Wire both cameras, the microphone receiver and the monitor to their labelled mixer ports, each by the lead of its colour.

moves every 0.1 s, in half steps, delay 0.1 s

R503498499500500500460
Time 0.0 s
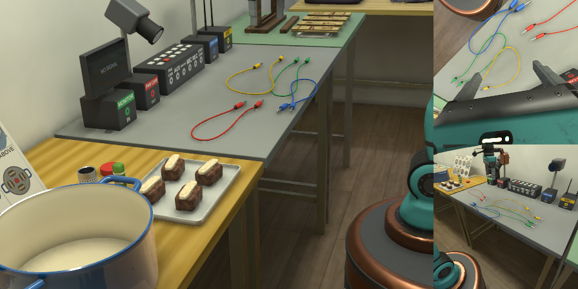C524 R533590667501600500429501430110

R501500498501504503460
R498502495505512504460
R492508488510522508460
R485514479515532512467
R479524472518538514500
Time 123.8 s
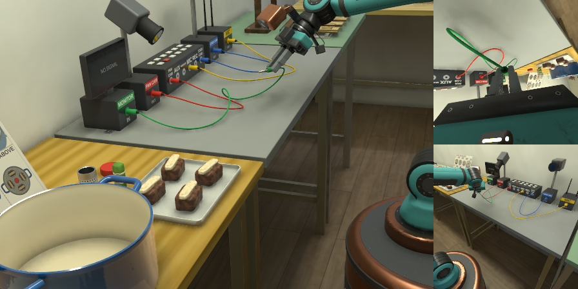C524 R533619639435568467545501411013

R475500559500528500500
R461502577500536500500
R451506590500540500500
R441512595500542500500
R434514596502544501500
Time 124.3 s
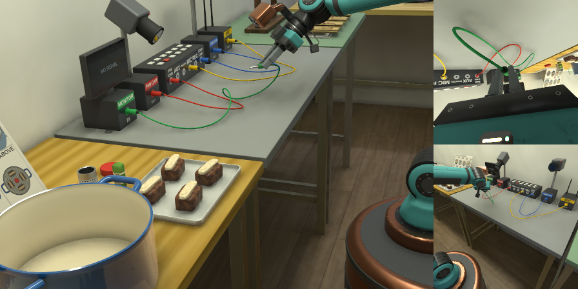C524 R526620652430568481526500403013

R428516596502544501500
R424518595502542501500
R420522593500540500500
R417524590502538501500
R412528586502536501500
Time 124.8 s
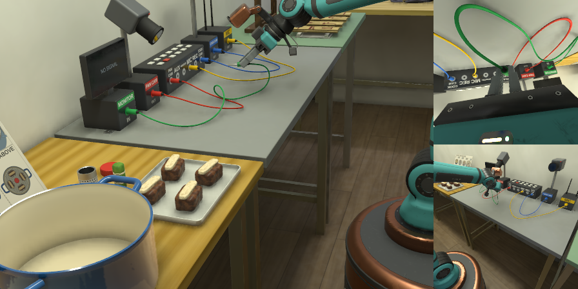C524 R510624673427569503495500400013

R410528581502534501500
R405532576499530502500
R405532572499526502500
R410532563501522503500
R419528552502516501500
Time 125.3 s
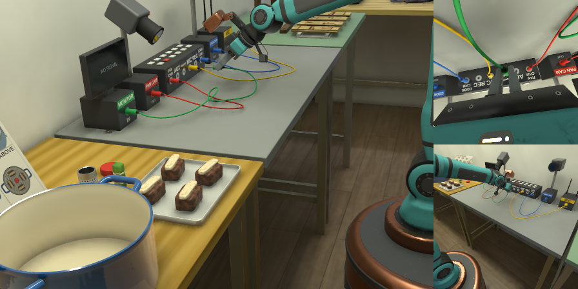C524 R490631691430569520471499404013

R441522535
R460514521500504500500
R481506510
hold
hold
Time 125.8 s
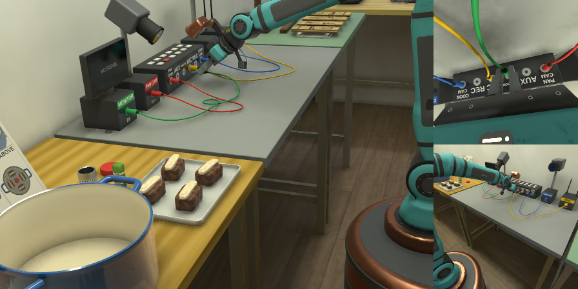C524 R477636699432569526464500407013

R503498499
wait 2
R496498500501502503500
R490500503
R485500505501504503500
R484498509501502503500
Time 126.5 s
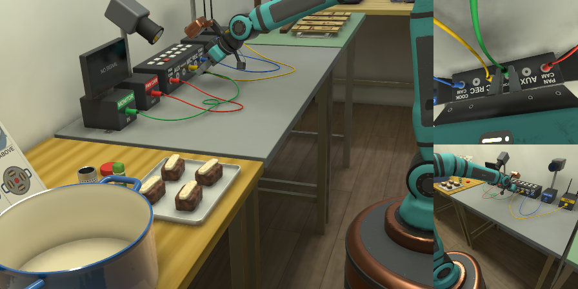C524 R476637699432568527463499407013

R482496508
R479496509
R475496509
R472498511
R470498512
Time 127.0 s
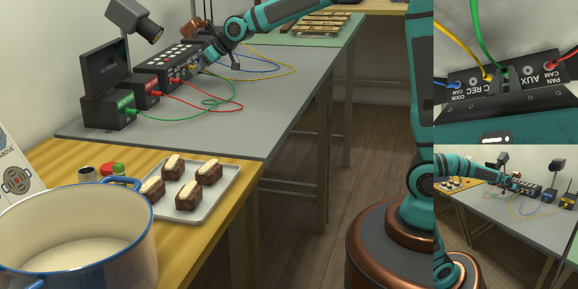C524 R471637701431567528462500407013

R470498512
R472498511
R477498510
hold
hold
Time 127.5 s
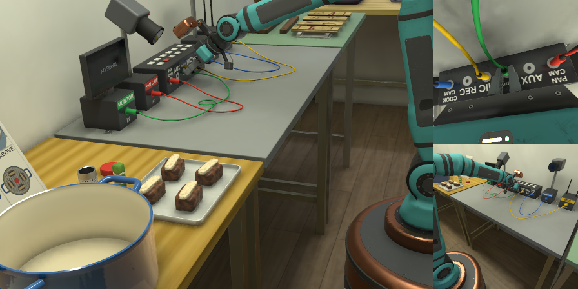C524 R466637703432568527462500407013

hold
R495498502
R500498500501500503518
hold
hold
hold
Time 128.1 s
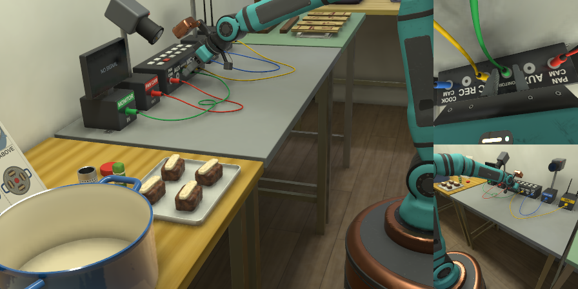C524 R466637703432568527462500407031

hold
hold
hold
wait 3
R504496501
hold
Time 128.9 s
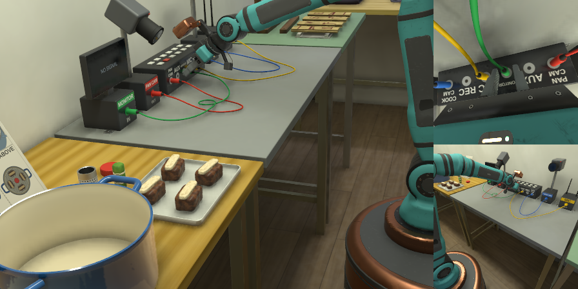C524 R466637703431567528462500407031

hold
hold
R512490496
R523484492
R546470482
R566458474500500500540
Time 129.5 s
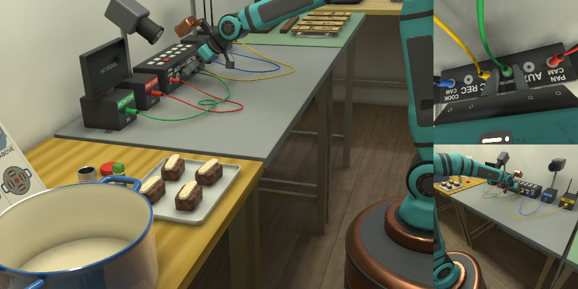C524 R468636702431567528462500407031

R586444467500500500540
R594440464500500500540
R593444466500500500540
R586448467500500500535
R579454469
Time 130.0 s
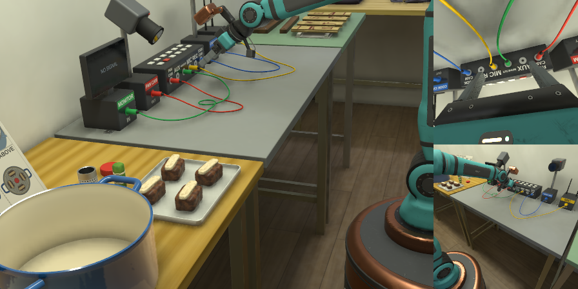C524 R486625695431567528462500407107

R575454469
R569460473
R561462477
R545472483
R530482488
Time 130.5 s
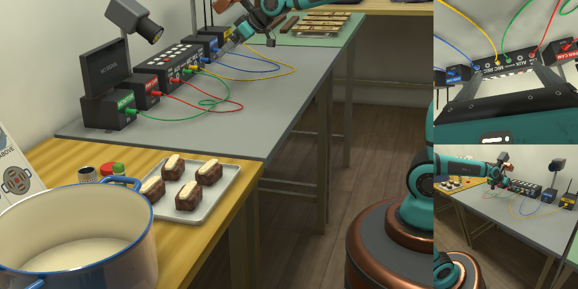C524 R501616689431567528462500407110

R517490494
hold
hold
hold
hold
